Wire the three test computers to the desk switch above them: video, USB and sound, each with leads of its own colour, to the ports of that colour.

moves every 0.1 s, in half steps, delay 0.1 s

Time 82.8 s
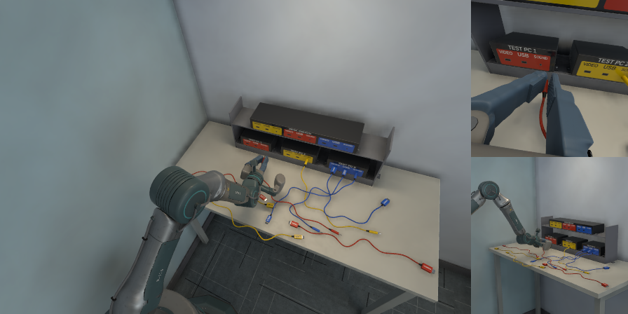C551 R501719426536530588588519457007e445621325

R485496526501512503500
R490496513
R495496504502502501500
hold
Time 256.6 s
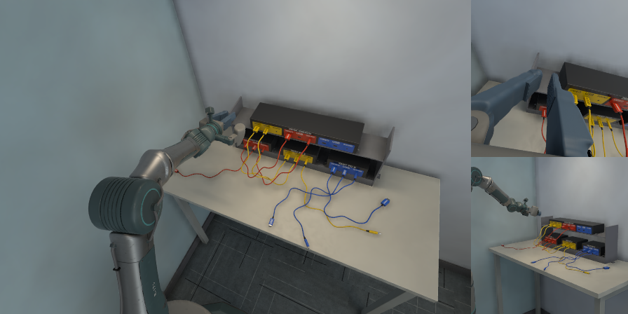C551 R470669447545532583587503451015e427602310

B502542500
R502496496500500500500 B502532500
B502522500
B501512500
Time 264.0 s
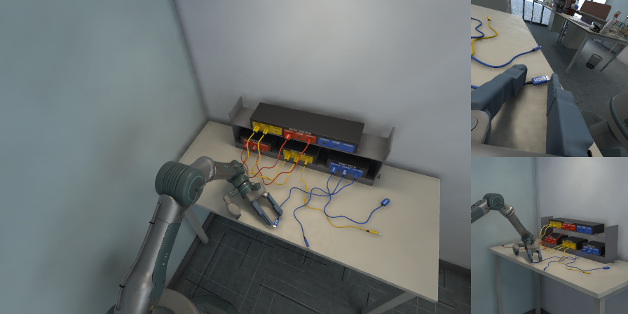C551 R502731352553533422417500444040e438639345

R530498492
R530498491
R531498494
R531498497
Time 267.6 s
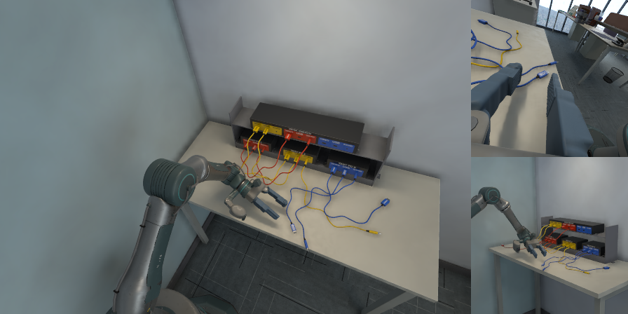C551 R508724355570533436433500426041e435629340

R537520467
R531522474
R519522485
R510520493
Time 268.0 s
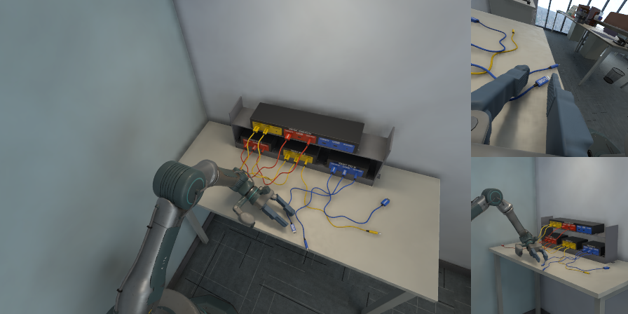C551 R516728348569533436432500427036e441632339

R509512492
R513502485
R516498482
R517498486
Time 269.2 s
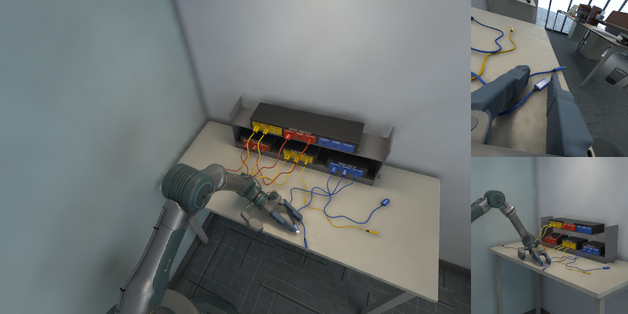C551 R522732345570532436432501427036e445635338

hold
hold
hold
hold
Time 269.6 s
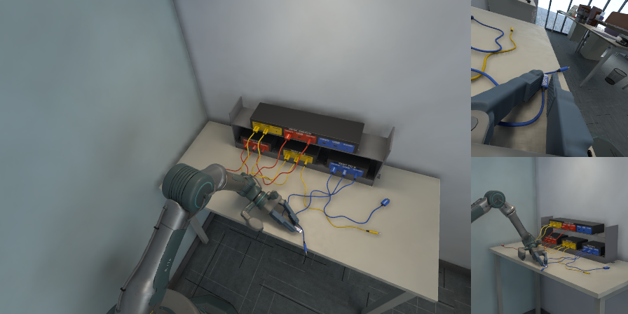C551 R522732345569532436432500427012e445635339

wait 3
R497498497500502500514
R496496496
R493496493
R495494491
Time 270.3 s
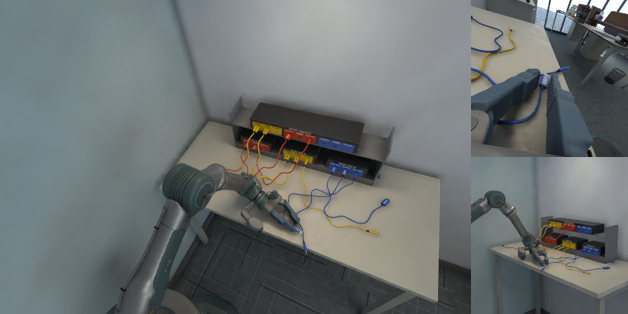C551 R522732345569532435431500427025e445635339

R502496487
R510496485
R512500492
R510502502
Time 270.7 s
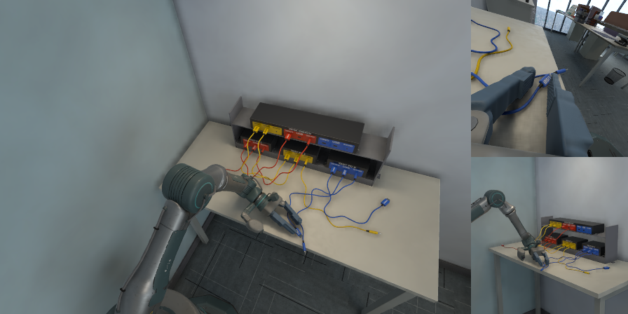C551 R523732343569532435431500427026e446634337

R504502504
hold
hold
R500502500501498501475
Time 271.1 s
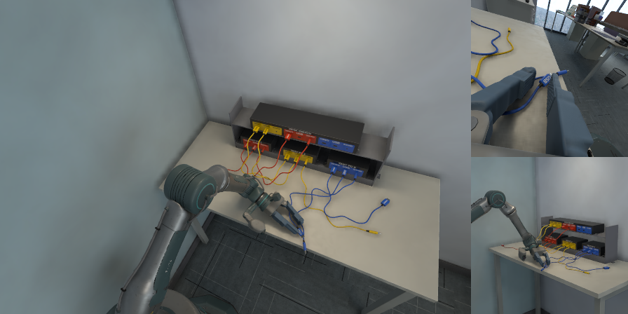C551 R524732343569532435431500427026e447635338

hold
R497500500
hold
R497500500500500500500
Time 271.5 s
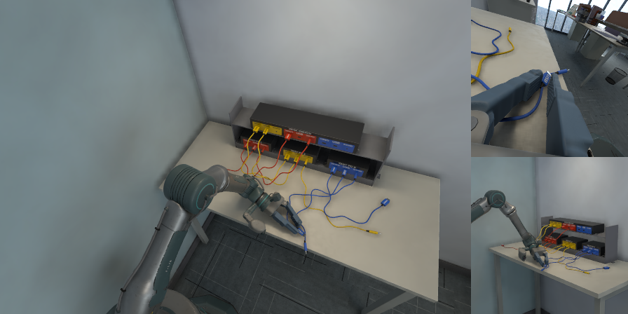C551 R524732343569533436432500427005e446634337

hold
hold
hold
hold
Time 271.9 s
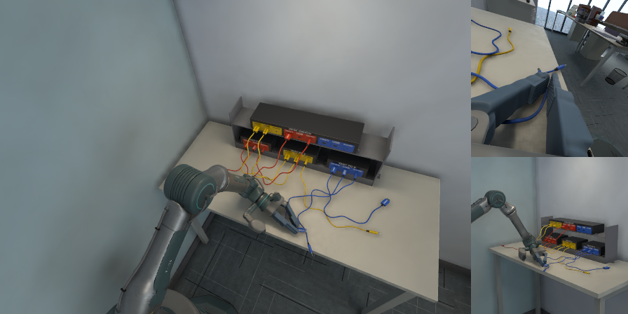C551 R524732343569532436432500427003e446635338

hold
R499498499500500500500
hold
hold
hold
R499498499500500500514
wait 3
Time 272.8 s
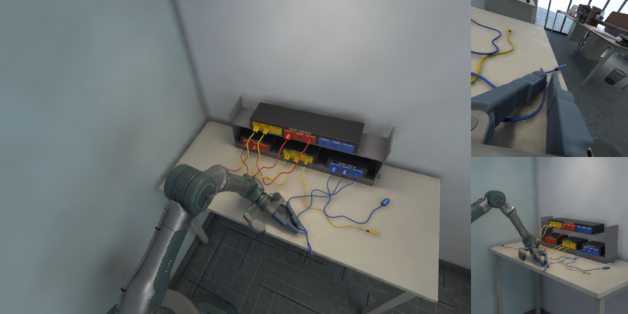C551 R524732343569532435432500427016e447635338

hold
hold
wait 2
R496494498
R490488501
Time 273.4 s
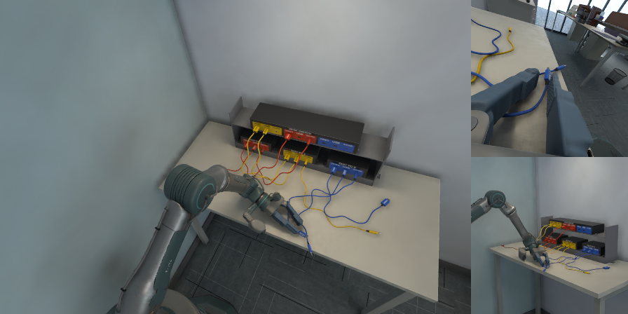C551 R524732343569532435432500427020e447635338

R481480509500500500507
R466470523
R458464531501500501525
R456464526
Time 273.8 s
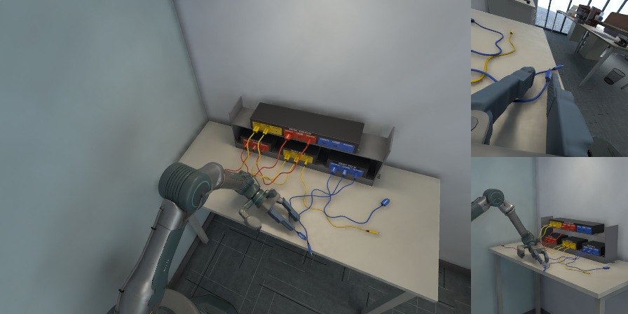C551 R519728346569533436432500427032e444632338

R464474520500500500511
R474482513
R483490508
hold
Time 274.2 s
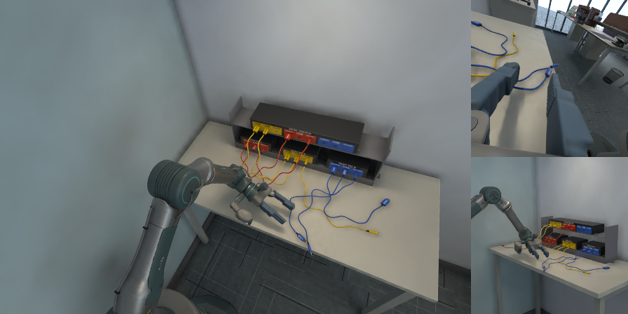C551 R513723350569533436432500427052e438629338

hold
hold
hold
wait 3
R503498489501504501500
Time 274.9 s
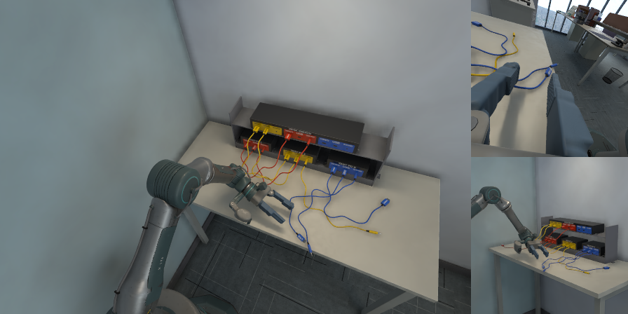C551 R512723351569533436432500427052e438629338

R508498476501508501500
R516496464500512500500
R518496458500512500500
R514498466501510499500
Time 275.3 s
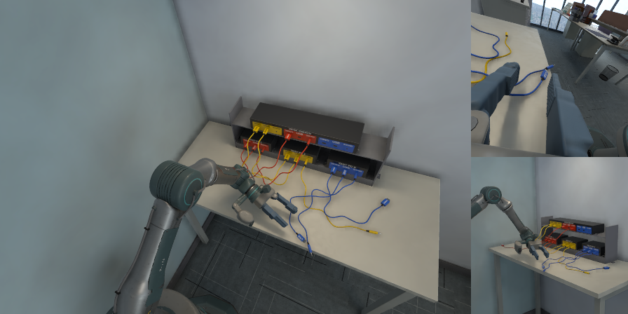C551 R515723345565533432428500431052e440629337

R508498477501508499500
R502498489
hold
hold
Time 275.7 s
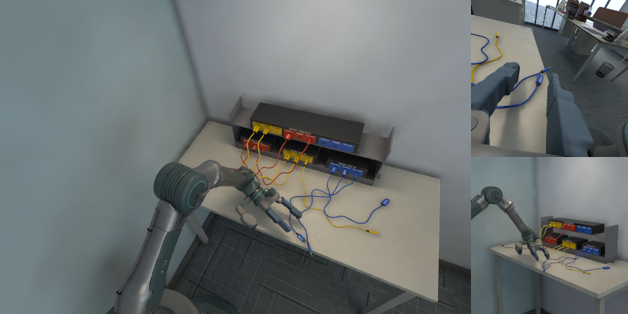C551 R517723341562534429424500434052e443629335

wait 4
R501498496501502496496
R505500491505504491486
R514504483511506483500
R519508477517506475491
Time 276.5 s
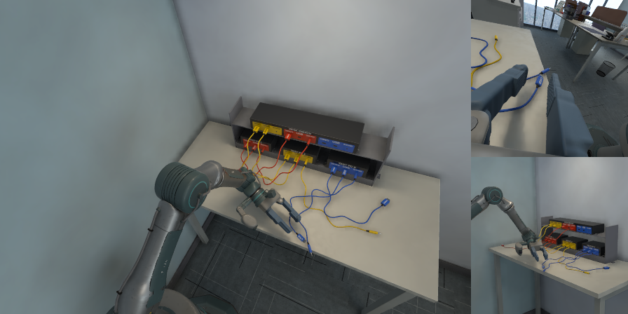C551 R518724340562533429423505436038e443629335

R520510474517508473500
R518510476516508476496
R515512482513506482500
R510514486508504486500
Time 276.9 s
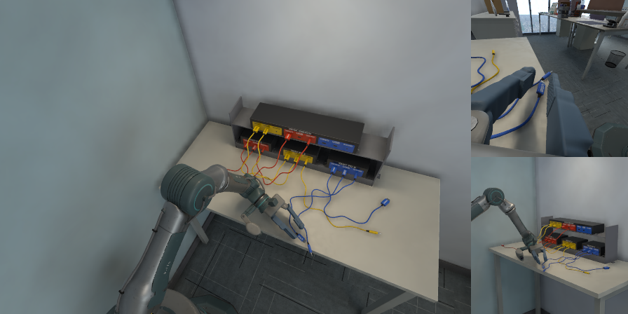C551 R522726335564530429423526442026e446631335

R506520492
R504522496
R506516499
R508508503
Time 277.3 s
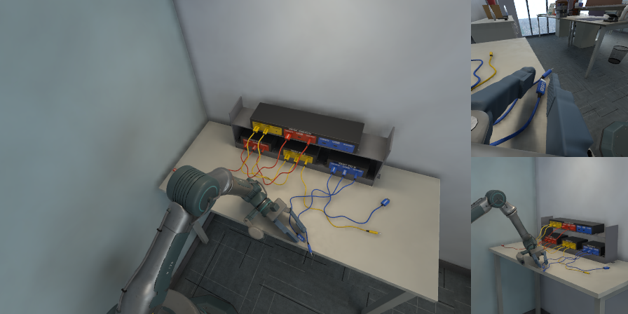C551 R524731334564529429423531444026e449634336

hold
hold
hold
R498498500502500500474
hold
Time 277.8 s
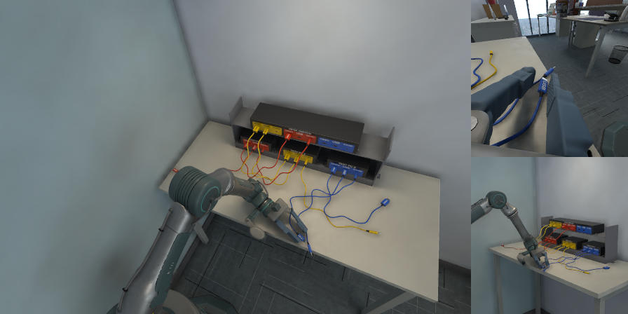C551 R525732335564528429423531444026e450635336

hold
hold
hold
hold
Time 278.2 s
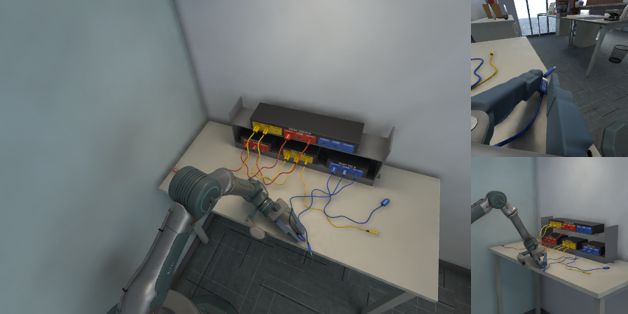C551 R525731335564529429423531444014e450635336

hold
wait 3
R498496502491500511500
R499494506483500522500
R497494510478500528500
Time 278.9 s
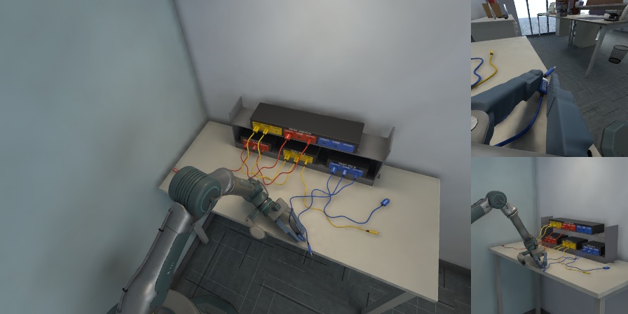C551 R525731335563529428423528443013e450635336

R495494512477500527500
R495496513476500528500
R496498511478500528508
R497500505486500517500
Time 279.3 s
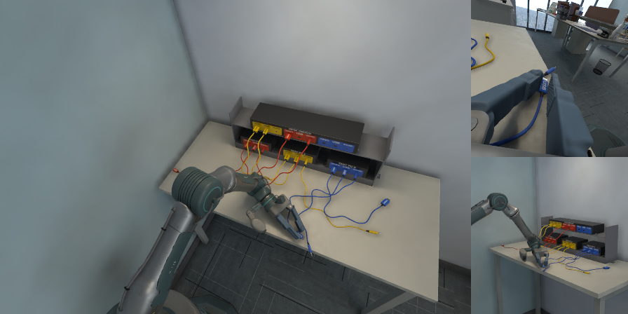C551 R525731338557529423419502441013e451639338

R496502501
R497506500
R497510500503500497500
R497508500505500496500
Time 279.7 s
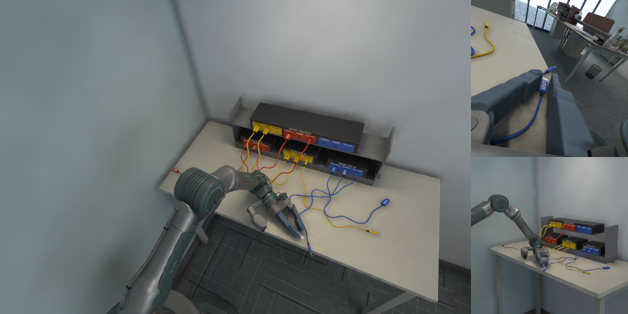C551 R524732338555529421420492441015e451641339

R496506498505500496490
R496504498504500496500
hold
hold
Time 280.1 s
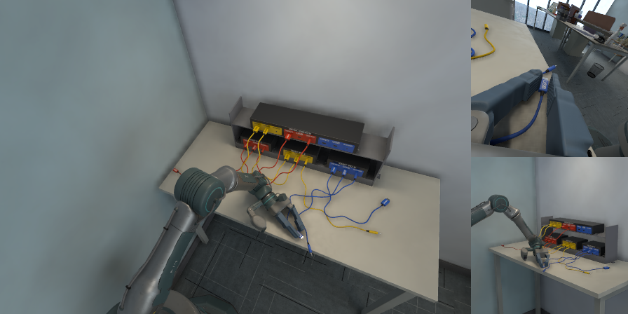C551 R524732338555529422419496441014e451641339

hold
hold
R494488500506498500500
R494472503507494501500
R499446507512488508500
